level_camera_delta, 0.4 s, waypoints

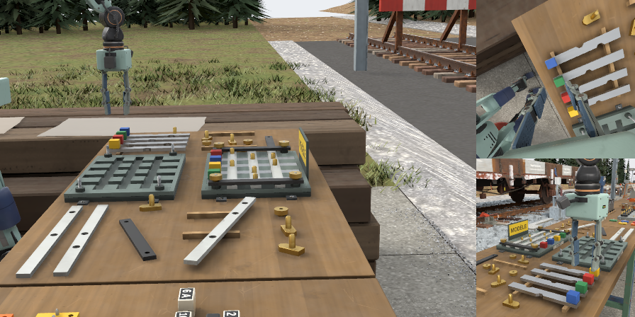R -391 316 2021, -1 100 -2, 99 1 -14, 48. Base. Camera 439, -1 24 97, 100 2 0

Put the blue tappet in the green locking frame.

R511541553501483499500
